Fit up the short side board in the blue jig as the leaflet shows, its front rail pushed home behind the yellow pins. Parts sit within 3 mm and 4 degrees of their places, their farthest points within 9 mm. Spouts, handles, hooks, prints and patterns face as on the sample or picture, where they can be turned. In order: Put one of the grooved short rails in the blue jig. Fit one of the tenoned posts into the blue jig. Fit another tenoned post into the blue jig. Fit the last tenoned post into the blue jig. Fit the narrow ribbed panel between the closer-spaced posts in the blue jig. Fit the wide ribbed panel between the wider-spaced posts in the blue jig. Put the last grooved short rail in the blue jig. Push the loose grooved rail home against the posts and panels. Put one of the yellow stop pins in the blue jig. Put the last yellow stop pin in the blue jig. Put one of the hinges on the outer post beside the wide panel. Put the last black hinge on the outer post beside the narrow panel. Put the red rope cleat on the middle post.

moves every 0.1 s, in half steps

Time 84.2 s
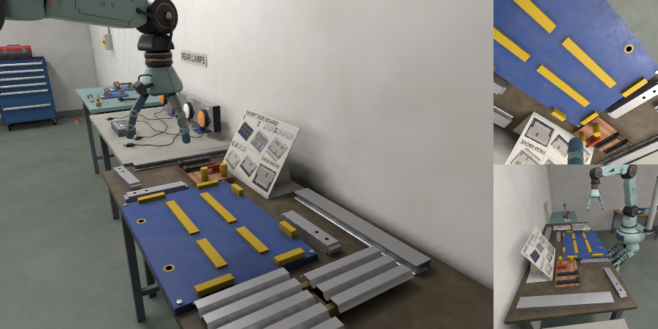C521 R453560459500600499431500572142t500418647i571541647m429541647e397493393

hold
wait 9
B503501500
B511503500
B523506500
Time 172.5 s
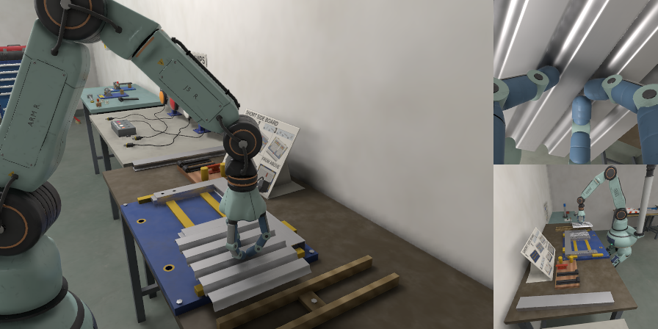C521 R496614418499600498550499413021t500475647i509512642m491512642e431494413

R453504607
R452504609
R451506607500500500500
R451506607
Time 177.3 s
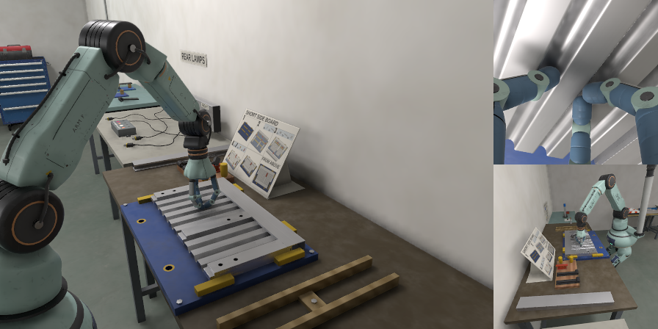C521 R466631500505599488550488414020t500476646i506513641m491512642e432511451

R498500501500500500500t500507498i497495498m504495498
R500500500t500499500i501501500m497500500
Rt500496500i503501500m495501501
Rt500494500i505502500m494502501
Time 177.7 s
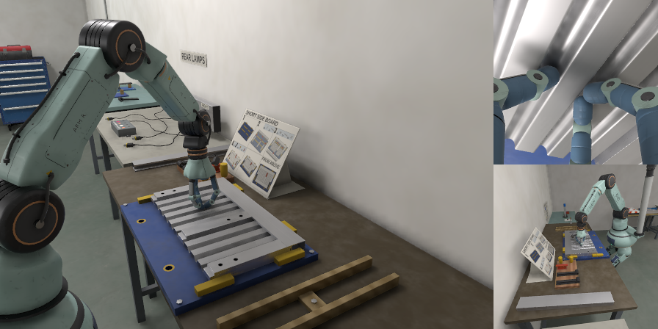C521 R466631500505599488550488414022t500475646i506513641m490513642e432511451

Rt500494500i513503503m489502503
Rt500493500i514501504m489501503
Rt500493501i513500504m490501503
R499498502t500493502i508500503m494500502
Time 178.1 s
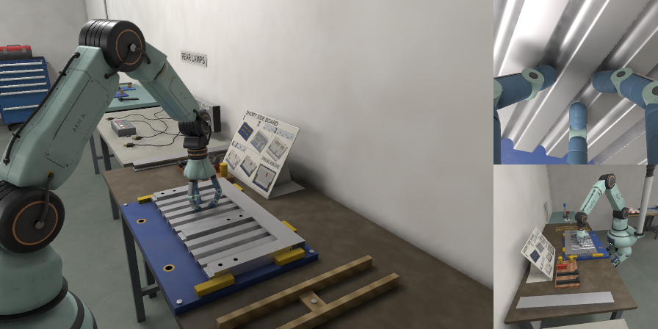C521 R466631500505599488550488414036t500473645i520515645m479515645e432511450

R499484502t500492502i505500502m496500501
R499468502t500492502i503500501
R498450501501500502500
R500440500499498502500t500503500
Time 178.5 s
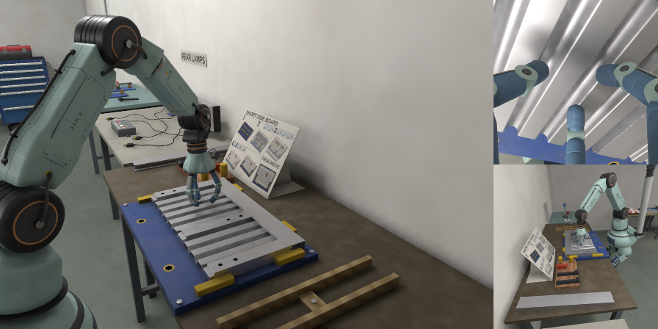C521 R466625500504599489550488414046t500465647i525515647m475514646e430508448

R500446500499498502500t500505499
R500464500t500505499
R500482500t500503500
hold
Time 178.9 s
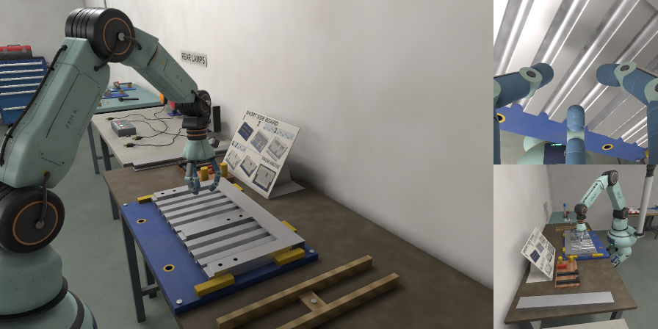C521 R466616500503599488551488415043t500469646i525515647m475515646e428505445

hold
hold
hold
B500502500
B501505500
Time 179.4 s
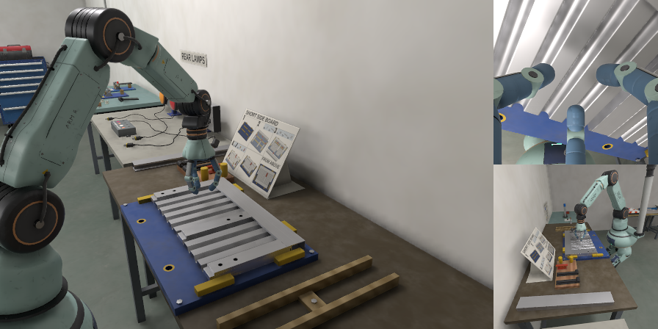C521 R466616501503599488551488415042t500471647i525515647m475515646e428505445

B502508500
B503511500
B503514500
B504517500
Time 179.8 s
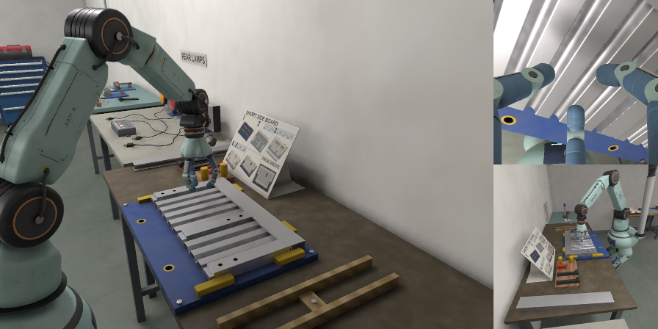C521 R464616505503599488551488415042t500471647i525515647m475515646e426505449

B505520500
B506523500
B506526500
B507528500
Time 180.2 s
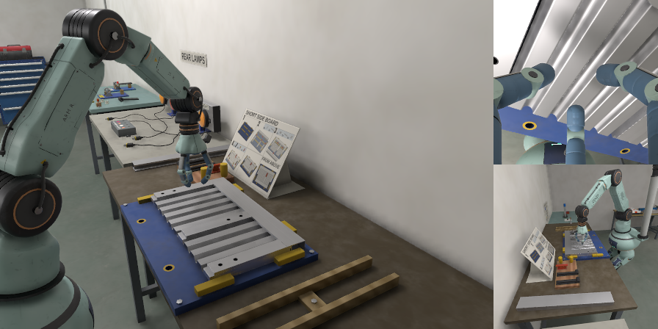C521 R458616515503599488551488415042t500471647i525515647m475515646e421505458

B508530500
B508532500
B508534500
B509536500
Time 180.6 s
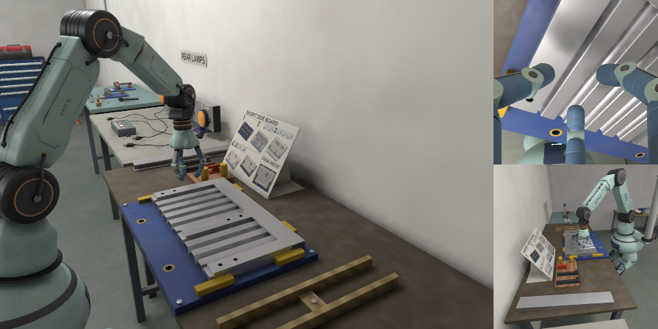C521 R450616527503599488551488415042t500471647i525515647m475515646e414505470

B509537500
B509538500
B510538500
B510539500
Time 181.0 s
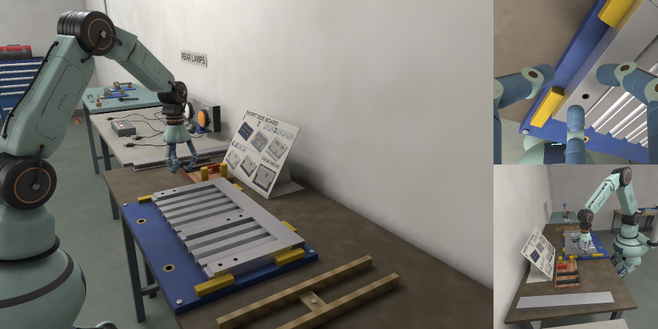C521 R442616542503599488551488415042t500471647i525515647m475515646e405505485

B510539500
R500500500 B510539499
B510539499
B509539500
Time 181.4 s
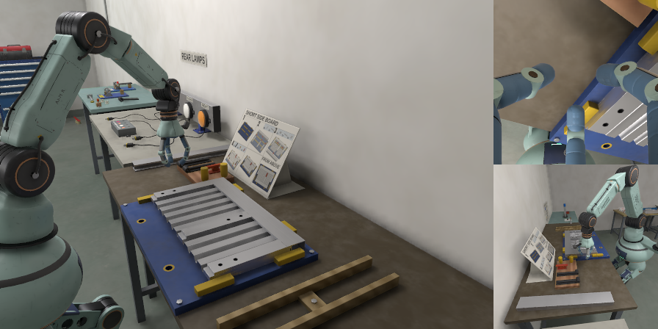C521 R434616557503599488551488415042t500471647i525515647m475515646e397505500

B509538501
B509536500
B509535500
B508534500
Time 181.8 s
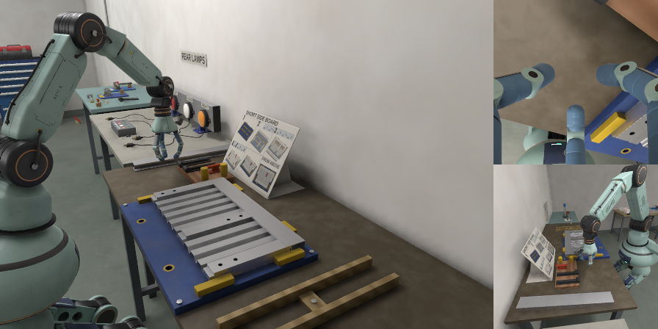C521 R425616571503599488551488415042t500471647i525515647m475515646e389505514

B508532500
B508530500
B507527500
B506525500
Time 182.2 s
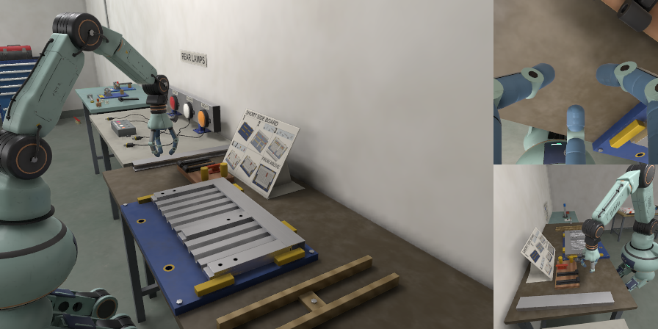C521 R420616582503599488551488415042t500471647i525515647m475515646e382505526

B505523500
B505519500
B504516500
B503513500
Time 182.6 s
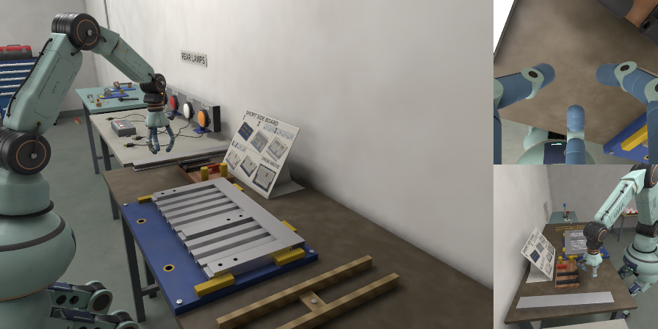C521 R415616590503599488551488415042t500471647i525515647m475515646e377505534

B502510500
B502507500
hold
hold
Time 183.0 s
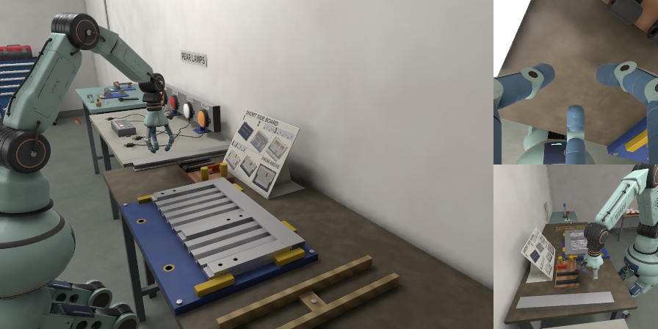C521 R413616592503599488551488415042t500471647i525515647m475515646e376505537

hold
hold
hold
R508504512t500494500i505503500m495503500
